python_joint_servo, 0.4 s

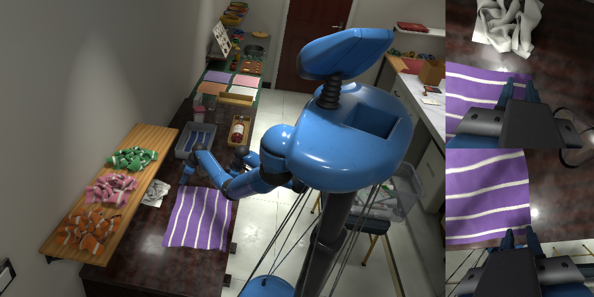R joints -16 -2 116 3 -102 -12, 440 -99 77, 18 10 -98, 48 -87 0, 28. L joints -25 34 63 -18 -84 54, 653 23 75, 32 18 -93, 49 -87 0, 27. Torso joints 790. Base. Camera -231 1073 1247, 43 -70 -57, -82 -57 7
right.servo_j([-0.285, -0.027, 2.018, 0.044, -1.788, -0.207])
right.gripper.move(0.028)
left.servo_j([-0.440, 0.590, 1.096, -0.312, -1.465, 0.946])
left.gripper.move(0.027)
torso.move(0.790)
base.move(0.000, 0.000, 0.000)

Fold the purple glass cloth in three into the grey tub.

right.servo_j([-0.287, -0.026, 2.017, 0.043, -1.789, -0.205])
left.servo_j([-0.439, 0.589, 1.097, -0.310, -1.463, 0.944])
base.move(-0.001, -0.001, 0.001)
